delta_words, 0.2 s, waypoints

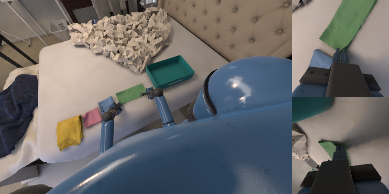R 4 777 461, -37 79 48, 24 58 -77, 2. L -231 780 350, 7 68 73, 66 51 -55, 7. Base. Camera 809, 0 88 48, 100 0 0

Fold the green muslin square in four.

R away 1 tipaway 0 open 7 L left 1 up 1 tipaway 0 open 1 B500500500
